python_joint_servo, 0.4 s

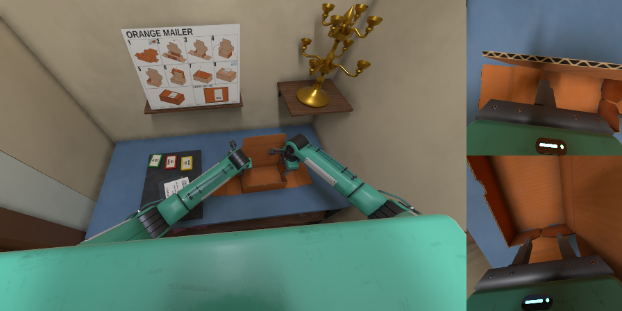R joints 22 36 -40 90 40 -84 -61, 542 -298 940, 6 1 -100, 100 2 6, 53. L joints 28 1 -57 78 8 -76 58, 561 -76 943, 38 -9 -92, 1 -99 10, 0. Torso joints 923. Base. Head -5 56. Camera 118 -5 1703, 56 -5 -82, -8 -100 0
right.servo_j([0.388, 0.635, -0.691, 1.566, 0.704, -1.458, -1.056])
right.gripper.move(0.053)
left.servo_j([0.483, 0.024, -1.003, 1.367, 0.146, -1.319, 1.017])
left.gripper.move(0.000)
torso.move(0.923)
base.move(0.000, 0.000, 0.000)
head.move(-0.083, 0.971)

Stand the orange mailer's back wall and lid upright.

right.servo_j([0.370, 0.627, -0.695, 1.544, 0.665, -1.386, -1.055])
right.gripper.move(0.050)
left.servo_j([0.480, 0.068, -0.993, 1.486, 0.190, -1.432, 1.011])
base.move(0.000, 0.000, 0.001)
head.move(-0.084, 0.971)
